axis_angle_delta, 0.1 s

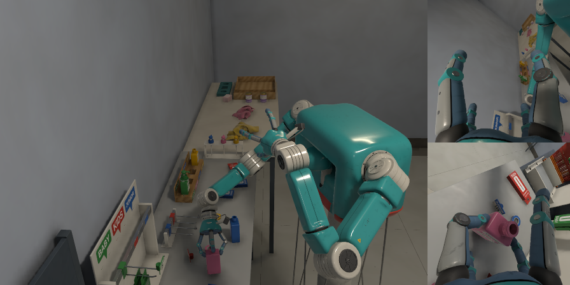R 523 -3 921, 11 74 -67, 99 -15 0, 45, tips 0 -28 121, 81 0 120, 0 30 122, -85 0 118. L 348 69 1419, 3 -100 -7, -97 -1 -22, 126, tips 0 73 123, 73 0 123, 0 -73 123, -73 0 123. Base. Camera 756 1182 1956, -19 -88 -43, -97 24 -5

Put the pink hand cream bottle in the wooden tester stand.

right position: -0.5 -0.9 4.7; rotation: -0.02 0.03 -1.00 3.1; gripper: 3.0; thumb: 0.0 3.8 -2.7; index: 0.4 0.0 -0.3; middle: 0.0 -5.1 -4.6; ring: 0.0 0.0 0.0
left position: 0.0 0.0 0.0; rotation: 0.15 -0.99 0.04 0.1
base: 0.0 0.0 0.0
